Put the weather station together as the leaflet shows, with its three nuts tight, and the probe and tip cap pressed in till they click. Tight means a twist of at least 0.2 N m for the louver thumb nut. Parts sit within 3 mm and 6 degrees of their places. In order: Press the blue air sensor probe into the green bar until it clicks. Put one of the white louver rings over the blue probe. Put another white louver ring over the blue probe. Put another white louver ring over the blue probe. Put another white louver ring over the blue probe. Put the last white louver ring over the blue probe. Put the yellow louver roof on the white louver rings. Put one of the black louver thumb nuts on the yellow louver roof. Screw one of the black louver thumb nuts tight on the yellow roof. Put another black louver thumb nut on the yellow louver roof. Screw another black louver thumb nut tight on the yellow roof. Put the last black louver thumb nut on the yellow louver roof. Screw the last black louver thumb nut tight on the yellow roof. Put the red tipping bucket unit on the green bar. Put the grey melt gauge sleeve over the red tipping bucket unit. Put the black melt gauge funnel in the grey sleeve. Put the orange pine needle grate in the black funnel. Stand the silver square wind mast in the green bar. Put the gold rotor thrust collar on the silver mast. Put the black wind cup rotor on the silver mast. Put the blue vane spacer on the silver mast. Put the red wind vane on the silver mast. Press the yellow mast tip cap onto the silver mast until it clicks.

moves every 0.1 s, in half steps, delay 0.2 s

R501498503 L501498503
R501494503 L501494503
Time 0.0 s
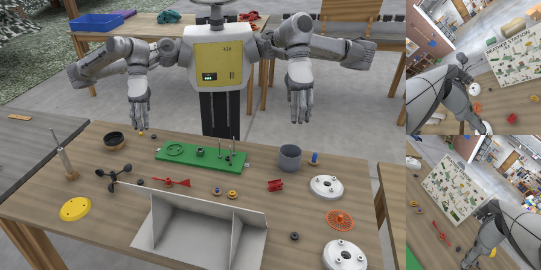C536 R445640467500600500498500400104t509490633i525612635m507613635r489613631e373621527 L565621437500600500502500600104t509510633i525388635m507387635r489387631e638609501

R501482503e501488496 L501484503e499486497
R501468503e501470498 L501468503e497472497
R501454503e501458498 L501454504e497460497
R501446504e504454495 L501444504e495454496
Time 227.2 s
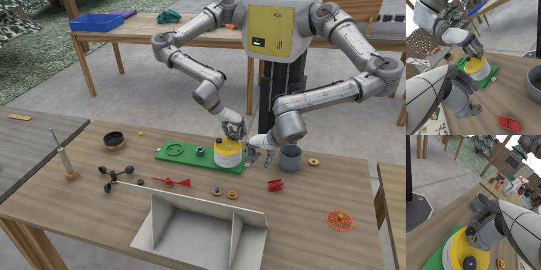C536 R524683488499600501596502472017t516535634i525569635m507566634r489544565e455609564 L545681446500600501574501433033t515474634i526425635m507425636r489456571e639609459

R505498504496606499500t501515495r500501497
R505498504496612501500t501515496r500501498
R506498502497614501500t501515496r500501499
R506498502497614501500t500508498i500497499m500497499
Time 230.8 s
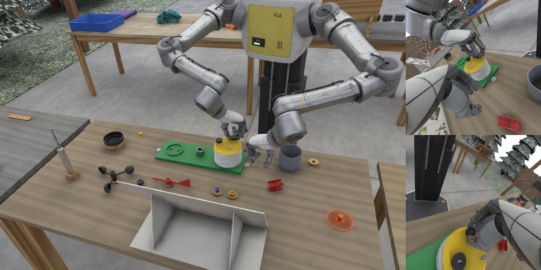C536 R525683488499600501599501512017t516534634i526569635m506567634r489543566e462613557 L545681446500600501574501433033t515474634i526425635m507425636r489456571e639609459

R504498506497598497500t500514496r500501497e478584575
R503498505497600497500t501514496e502626572
R503498503496608499500t501515495i498493498r500501499
R503498503496612501500t501515496r500501499
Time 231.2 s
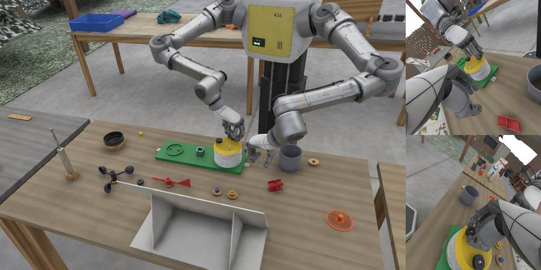C536 R525684489499600501581502442017t516534634i526568635m506566634r489545562e453618571 L545681446500600501574501433033t515474634i526425635m507425636r489456571e639609459

R504498501497614501500t501514496i498492498r500501499
R504498499497614501500t500508498i499495499m500497499
R503498499497614503500t500501500i500499500m500499500r500499501
R502498501497574503500t500500499i500501500m500501500r500499501
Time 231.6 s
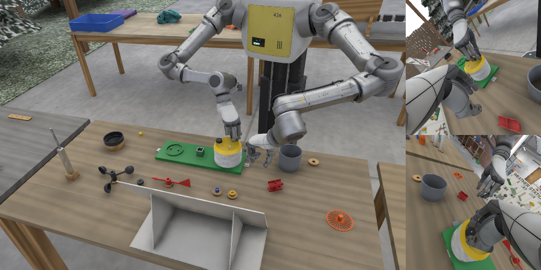C536 R524684489501600501516501401017t516534634i526568635m506566634r489546560e461642579 L545681446500600501574500433033t515474634i526425635m507425636r489456571e639610459

R504498501499488502500t500501500i500502500
R502498501499418502500t500501500m500502500e432442522
R499496504499390502500t500500499i500502500
R496496505500386500500t500499499i500503500m500503500
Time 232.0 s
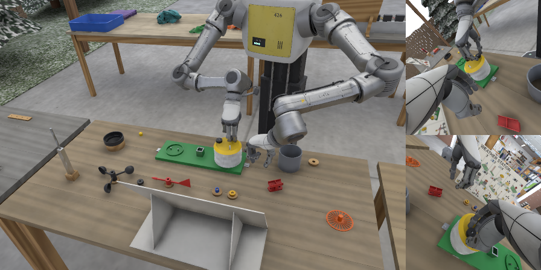C536 R525684489500600500473500404020t515531634i526568635m506567635r489545561e471652576 L545681446500600501574501433033t515474634i526425635m507425636r489456571e639610459

R497496501501386498500
R500496500499388496500
R498496499499394496500t500499500m500502500r500499505e481388448
R496494501501398496500i500501500m500502500r500498507
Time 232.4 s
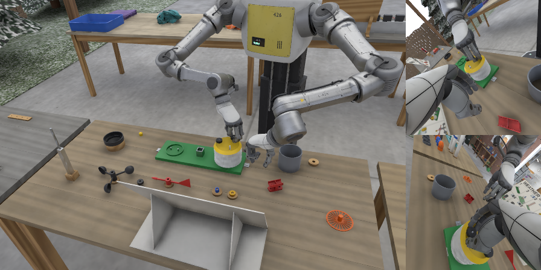C536 R525684489498600501551502414024t515530634i526572635m506570635r489545561e455632577 L545681446500600501574500433033t515474634i526425635m507425636r489456571e639609459

R499494502501396498500r500498507
R504492501501392498500r500499505
R505494504503388497500t500499501
R503494503503386499500t500500501i500498500m500499501r500500502
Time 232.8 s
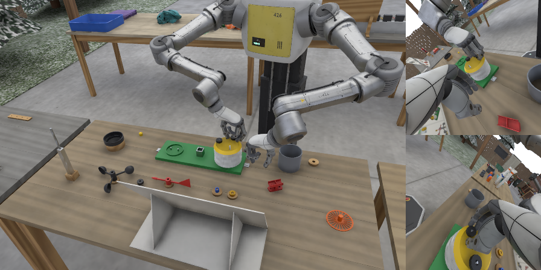C536 R524684489499600499596501473027t515529634i526573635m506572635r489543568e455614566 L545681446500600501574500433033t515474634i526425635m507425636r489456571e639609459

R503496503503386499500t501504500i500495500m500496500
R503496503502386501500t501505500
R503496503501386503500t501505500i499495500m500495500e599486421
R503496503501396503500t500500499i499499500m501500500e589474432
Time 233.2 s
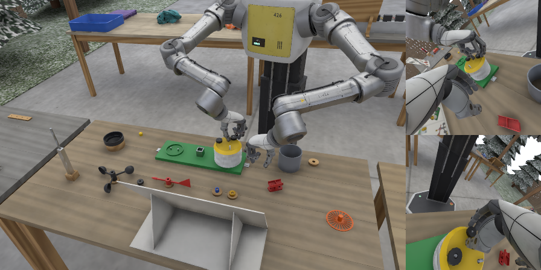C536 R524684489501600499586500551025t515530634i526571635m506571635r489543571e470615550 L545681446500600501574500433033t515474634i526425635m507425636r489456571e639609459

R501496503503436503500t500506498i499497499m500498499r500501499
R499498504501476503500t501511497i499493498m500496498r500500497
Rt501513496i499492497m500494497
Rt501512496i499492497m500495498r500500497
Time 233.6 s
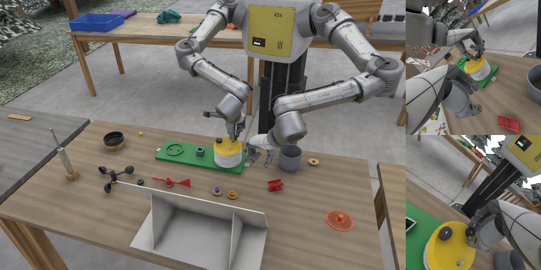C536 R525683489501600500535499594020t516533633i525570636m507568635r489543571e484611539 L545681446500600501574501433033t515474634i526425635m507425636r489456571e639609459

R499498504499510502500t501513496i499491497m500495498r500500497
R499498504499548502500t501513497i499491498r500500497e474500515
R499498504500588500500t501513497r500501497
R496498505500610500500t501513497r500501497e423510555
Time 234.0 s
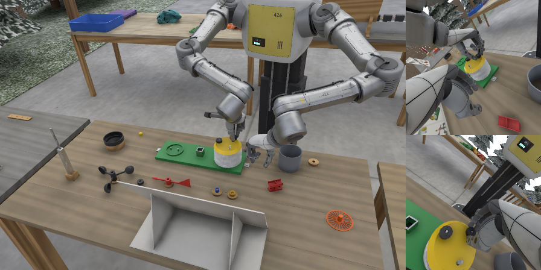C536 R525684488500600500536500593017t516534633i525569635m507567634r489543567e484611539 L545681446500600501574501433033t515474634i526425635m507425636r489456571e639609459

R496498505501614498500t501513496r500501497
R498498506499614497500t501513496r500501497e417508574
R499498504499614497500t501513496
R499500504498610499500t500513496r500501499
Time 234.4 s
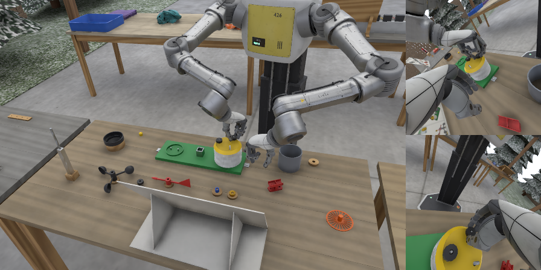C536 R525684488499600500588501547017t516534634i526569636m507566634r489544563e470612549 L545681446500600501574501433033t515474634i526425635m507425636r489456571e639609459

R499498504498606499500t500513496r500502499
R500500506497600497500t500513496e456516566
R504500506497594497500t500513496e477582572
R504498506497596497500t500513496m500496499e501624570
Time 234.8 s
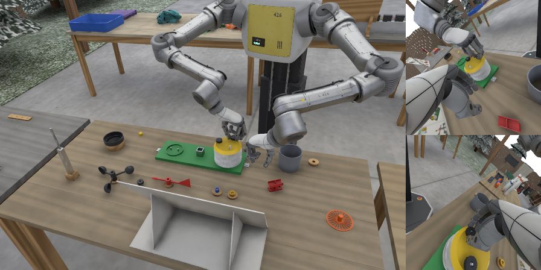C536 R524684488498600501595502470016t516535634i526569636m507566634r489546561e455610564 L545681446500600501574501433033t515474634i526425635m507425636r489456571e639609459

R503498503496606499500t501514496
R503498503496612501500t501514496
R506498502497614501500t501514496
R504498501497614501500t500507498i499496499m500498499
